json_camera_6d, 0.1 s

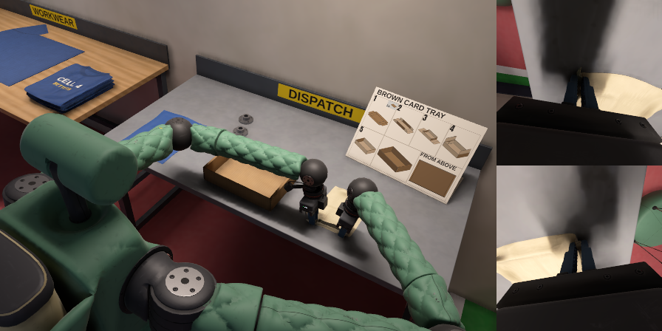R 317 223 1339, -11 69 72, -55 56 -62, 9. L 224 186 1378, 10 78 61, 55 -56 62, 9. Base. Camera 1054, 2 -76 -65
{"right": {"position": [0.317, 0.223, 1.339], "rotation": [0.826, 0.464, -0.319, -0.552, 0.558, -0.619], "gripper": 0.009}, "left": {"position": [0.224, 0.186, 1.378], "rotation": [-0.827, -0.278, 0.488, 0.553, -0.555, 0.621], "gripper": 0.009}, "base": [0.000, 0.000, 0.000]}

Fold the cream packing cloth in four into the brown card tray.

{"right": {"position": [0.319, 0.225, 1.341], "rotation": [0.825, 0.465, -0.321, -0.554, 0.556, -0.619], "gripper": 0.005}, "left": {"position": [0.224, 0.187, 1.380], "rotation": [-0.829, -0.279, 0.485, 0.551, -0.554, 0.623], "gripper": 0.006}, "base": [0.000, 0.000, 0.000]}
